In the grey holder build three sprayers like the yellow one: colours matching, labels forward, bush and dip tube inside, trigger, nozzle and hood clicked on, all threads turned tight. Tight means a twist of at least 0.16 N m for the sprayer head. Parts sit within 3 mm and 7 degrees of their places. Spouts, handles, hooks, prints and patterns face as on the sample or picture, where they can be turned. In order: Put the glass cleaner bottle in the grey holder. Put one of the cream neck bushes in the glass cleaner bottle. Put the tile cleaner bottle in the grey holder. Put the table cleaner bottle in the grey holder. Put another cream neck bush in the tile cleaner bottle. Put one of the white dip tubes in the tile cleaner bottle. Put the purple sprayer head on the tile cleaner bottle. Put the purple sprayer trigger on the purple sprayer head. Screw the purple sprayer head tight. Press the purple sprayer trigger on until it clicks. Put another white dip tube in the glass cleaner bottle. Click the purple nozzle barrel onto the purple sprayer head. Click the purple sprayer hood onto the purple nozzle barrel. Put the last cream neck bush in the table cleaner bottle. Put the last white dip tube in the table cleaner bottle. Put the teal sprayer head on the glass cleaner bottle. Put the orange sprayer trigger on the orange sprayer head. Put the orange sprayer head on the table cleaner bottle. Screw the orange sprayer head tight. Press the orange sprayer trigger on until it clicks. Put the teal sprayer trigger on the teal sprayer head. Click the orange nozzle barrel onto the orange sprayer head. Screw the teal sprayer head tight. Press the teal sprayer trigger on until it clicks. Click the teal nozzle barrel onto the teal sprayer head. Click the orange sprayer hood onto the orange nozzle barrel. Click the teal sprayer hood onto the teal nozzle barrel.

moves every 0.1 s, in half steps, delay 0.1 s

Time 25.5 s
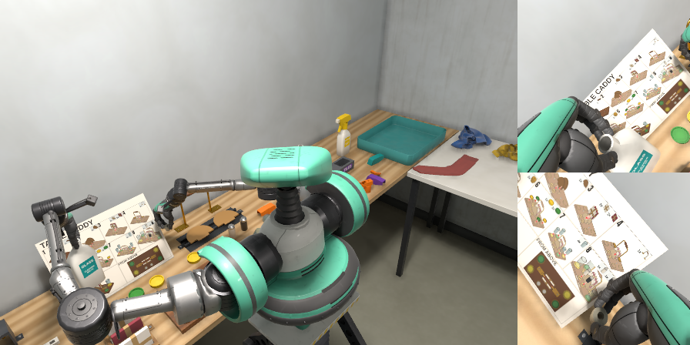C531 R396728537500600502411499545018t515528624i524561625m506562625r490543556l478542551e503679523 L351679463499600500551500414019t515473624i524440626m506439625r490457556l478458551e406655374

B500494497
B500485493
L505496504500500500500 B500473488
R508498507498500501500 B501462483
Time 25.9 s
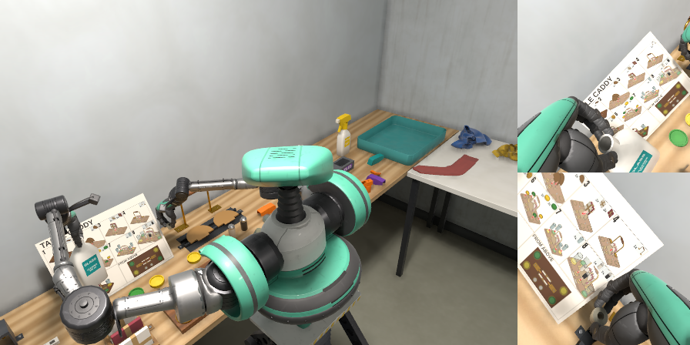C531 R401728542500600502411499547018t515528624i524561625m506562625r490543556l478542551e509679527 L354679469500600500549500413019t515473624i524440626m506439625r490457556l478458551e409655380

L512494509 B501453479
B501446475
B501440473
B501435471
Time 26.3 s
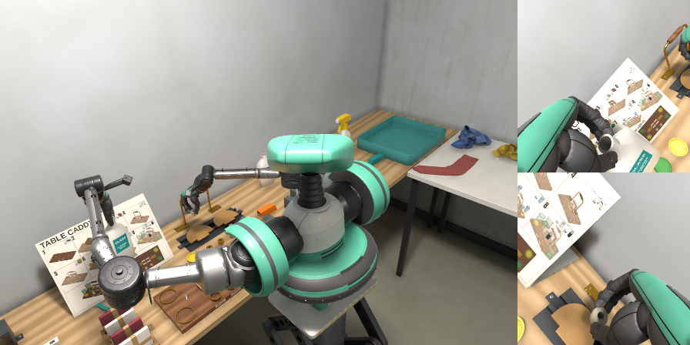C531 R430728570500600501416499554018t515528624i524561625m506562625r490543556l478542551e532679543 L378679500499600500542500409019t515473624i524440626m506439625r490457556l478458551e422655403

B500433470
Li498514495m499507498 B500433469
B500435470
B501438472
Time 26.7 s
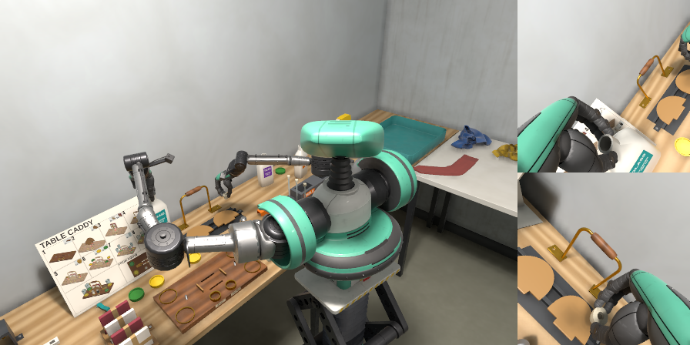C531 R460728593500600501420499560018t515528624i524561625m506562625r490543556l478542551e563679560 L403679528499600500535500406019t515473624i524440626m506439626r490457556l478458551e440655430

B501443474
B501450477
B500459481
B500469486
